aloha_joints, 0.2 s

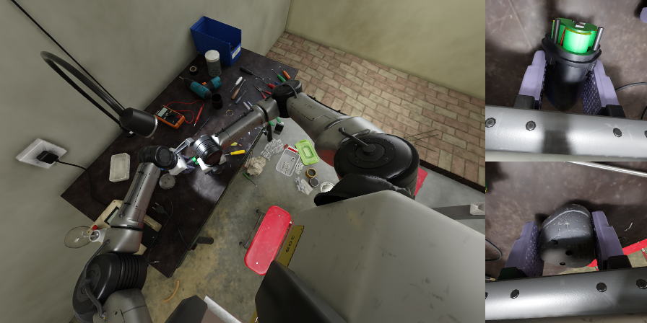R joints 49 45 -77 116 57 -85 97, 405 -180 27, 2 3 -100, -47 -88 -3, 51. L joints 64 -1 -86 62 81 -71 123, 515 -130 29, -15 -29 -94, -89 46 0, 39. Torso joints 348. Camera 189 -48 681, 19 -31 -93, -86 -51 0
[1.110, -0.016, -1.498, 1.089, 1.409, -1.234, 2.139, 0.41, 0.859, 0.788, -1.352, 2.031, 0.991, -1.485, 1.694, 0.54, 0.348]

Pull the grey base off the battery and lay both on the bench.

[1.109, -0.024, -1.509, 1.077, 1.392, -1.232, 2.145, 0.01, 0.855, 0.774, -1.362, 2.008, 0.987, -1.499, 1.691, 0.44, 0.348]
